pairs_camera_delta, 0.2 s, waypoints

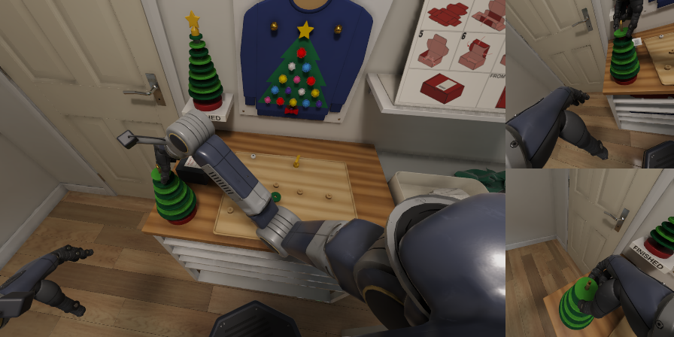R -252 7 565, -35 73 59, -46 -68 57, 30, tips 15 15 124, 15 74 125, 7 45 62, -10 42 56, -22 41 51. L -363 238 438, 24 55 80, 37 71 -60, 96, tips 15 12 123, 21 -106 124, 4 -106 125, -13 -107 122, -28 -104 102. Base. Head -22 50. Camera 656, 0 -64 -77

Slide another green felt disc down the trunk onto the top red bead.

R: position x=+0 y=+3 z=+3 rotation rx=+0.0 ry=+0.0 rz=+0.1 grip=-16 thumb thumb_x=+1 thumb_y=+14 thumb_z=-2 index index_x=+2 index_y=-13 index_z=-2 middle middle_x=+0 middle_y=-1 middle_z=+1 ring ring_x=+0 ring_y=+0 ring_z=+0 little little_x=+1 little_y=-1 little_z=+1 | L: position x=+0 y=+0 z=+0
